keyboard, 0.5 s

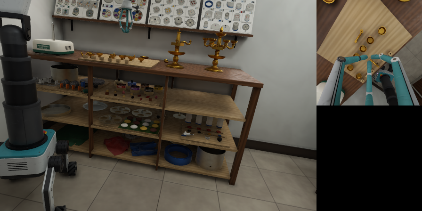R -240 -9 1567, 0 100 0, 2 0 -100, 12, tips 0 -13 199, 11 6 200, -11 6 200. Base. Camera 1016, 3 33 94, 100 -10 0

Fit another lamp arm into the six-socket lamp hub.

> d5 f3 w2 B -12 -114 4.3
